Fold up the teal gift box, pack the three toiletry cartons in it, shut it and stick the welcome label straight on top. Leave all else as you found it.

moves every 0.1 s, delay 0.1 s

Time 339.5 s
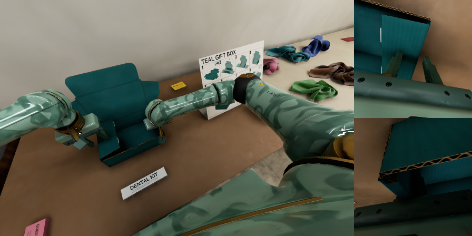C552 R476631342481591537411500455010e557565333 L428611311502599511411507455045e381554249 E475552

L496516505507499509495
L494521505510500509500
L491528504514500509495
L492530504515500508500
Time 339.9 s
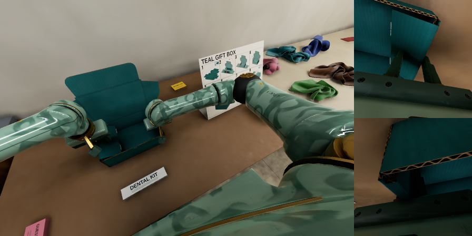C552 R476631342481591537411500455010e557565333 L427617313489597523411500455040e382557250 E475552

L494527504513500507495
L493518502508500504495
L490512498502500502495
L491508498
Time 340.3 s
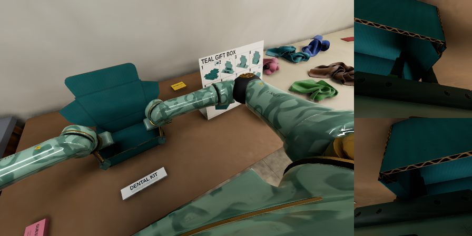C552 R476631342481591537411500455010e557565334 L425626315481590540411501455032e382566245 E475552

L494506499499500501495
L496506500
L496506500499499501495
L496507499
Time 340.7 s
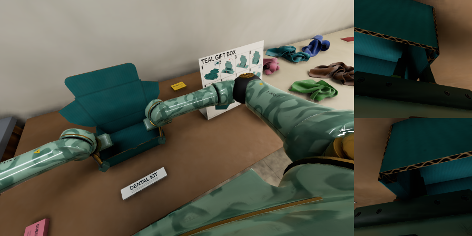C552 R476631342481591537411500455010e557565334 L424628314481590540410501456024e381566244 E475552

L495506499499500501495
hold
L496505499499500501495
hold
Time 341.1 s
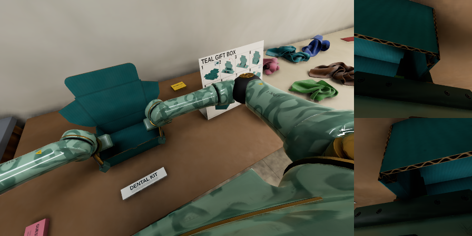C552 R476631342481591537411500455010e557565334 L424629314481589540410501455017e382567244 E475552

L496504500499500501496
hold
L496504500499500500496
hold
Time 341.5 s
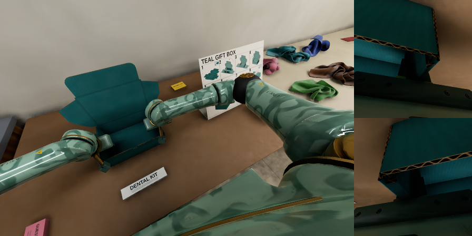C552 R476631342481591537411499455010e557565334 L424629314481589540410501455013e382567244 E475552

L497504500499500500494
L497504500500500500494
L497505500500500500495
L497506500500500500495
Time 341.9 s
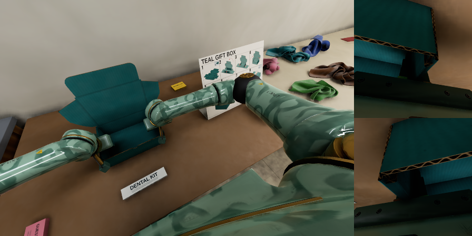C552 R476631342481591537411499455010e557565334 L424629314480590540411500455009e382567244 E475552

L498507501
hold
hold
hold
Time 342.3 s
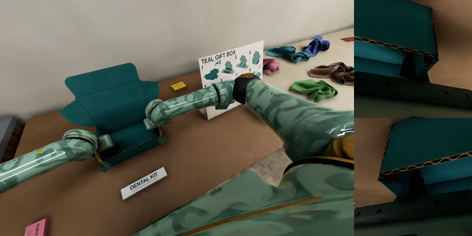C552 R476631342481591537411499455010e557565334 L423629314480590540410499455009e382567245 E475552

hold
hold
hold
L498508501500500499508
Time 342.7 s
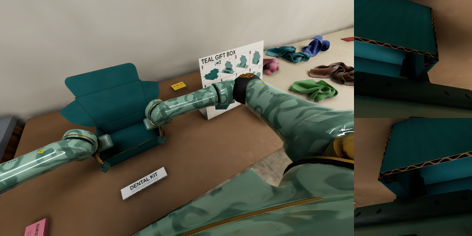C552 R476631342481591537411499455010e557565334 L423629314479590539411499455009e382567245 E475552

L498510501
L497512500
L497514500
L496515500
